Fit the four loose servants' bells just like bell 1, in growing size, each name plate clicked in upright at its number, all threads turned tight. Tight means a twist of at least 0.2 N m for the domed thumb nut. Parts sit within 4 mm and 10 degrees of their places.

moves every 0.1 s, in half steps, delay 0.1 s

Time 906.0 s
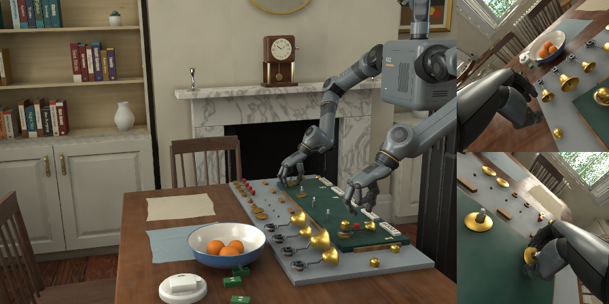C514 R561650712498600499402498479036t516521624i526573625m506576624r486542557e621561789 L589619548501600498598499520032t516477623i526429624m506429624r487460566e688521556

Rt500498500i500502500m500502500
Rt500498500i500502500m500502500
Rt500497500i500503500m500503500
Rt500490500i501507500m500506500r500499504
Rt501488500m500504500r500498506
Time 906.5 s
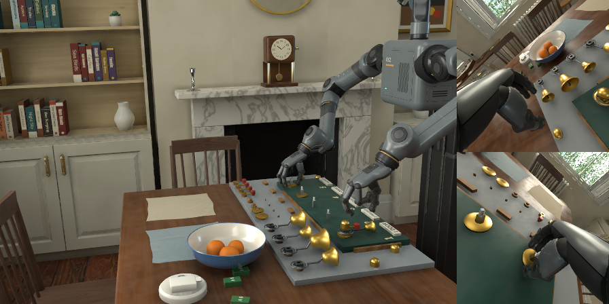C514 R561650712498600499402498479041t516520623i526576625m506579625r486542557e621561789 L589619548501600498598499520051t516487623i527420624m506419624r487460566e688521556

Rt501488500m500502500r500498507
Rt501492500r500499505
R500496500r500500504 L493502512
R500484500 L479508532
R496468509t500502500r500500502 L465516555
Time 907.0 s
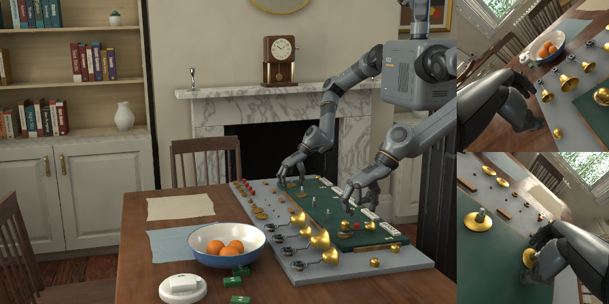C514 R561650712498600499402498479058t517507623i527582625m506582625r487540565e621561789 L589619549501600498598499520051t516487623i527420624m506419624r487460566e688522556

R490454525t500504500 L453520572
R483446546501502498500t500505500 L448520584499500502500
R477440564e506426538 L444522587
R472436575 L444522585
R471436580 L446522585
